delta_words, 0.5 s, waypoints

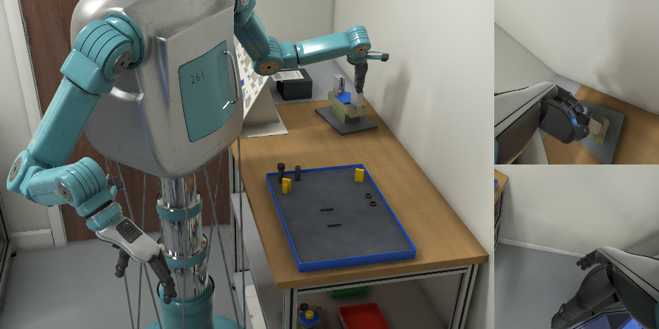R -196 795 892, 0 100 0, 86 0 -51, 96, tips 15 -12 123, 21 106 124, 4 106 125. L 360 878 1933, 1 100 -1, -16 -1 -99, 26, tips 14 -26 124, 24 -67 125, 7 -68 125. Base. Camera 1888, 0 52 85, 100 1 0

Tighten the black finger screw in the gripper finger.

R right 0 L right 1 near 1 ccw 41 tipleft 1 open 1t501500500i500500500m500500500
